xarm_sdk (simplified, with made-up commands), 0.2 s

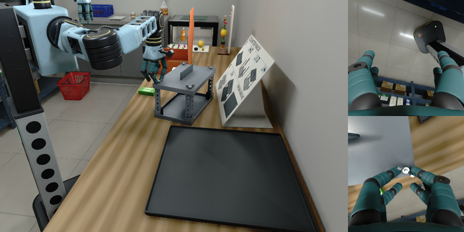R 334 -355 1029, 0 0 -100, -95 -30 0, 16, tips 19 -16 131, 19 16 131, -19 16 131, -19 -16 131. L 312 270 1173, 0 0 -100, -48 -88 0, 112, tips 19 66 131, 19 -66 131, -19 -66 131, -19 66 131. Base. Camera -193 -1187 1404, 52 70 -49, 80 -60 0
right.set_servo_cartesian([333.8, -355.0, 1029.3, 179.8, -0.1, -72.6])
right.set_gripper_position(125)
right.move_thumb(18.6, -16.4, 131.3)
right.move_index(18.6, 16.3, 131.0)
right.move_middle(-18.6, 16.3, 130.9)
right.move_ring(-18.6, -15.6, 131.3)
left.set_servo_cartesian([311.5, 270.4, 1173.2, -179.9, 0.0, -28.9])
left.set_gripper_position(850)
left.move_thumb(18.6, 66.1, 131.0)
left.move_index(18.6, -66.1, 131.0)
left.move_middle(-18.6, -66.1, 131.0)
left.move_ring(-18.6, 66.1, 131.0)
base.move(0.0, 0.0, 0.0)

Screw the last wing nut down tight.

right.set_servo_cartesian([345.0, -355.2, 1029.4, 180.0, -0.2, -107.8])
right.set_gripper_position(123)
right.move_thumb(18.7, -16.1, 131.1)
right.move_index(18.6, 16.5, 131.3)
right.move_middle(-18.6, 16.1, 131.3)
right.move_ring(-18.6, -15.9, 131.4)
left.set_servo_cartesian([311.5, 270.2, 1173.3, -180.0, 0.0, -28.9])
base.move(0.0, -0.2, 0.0)
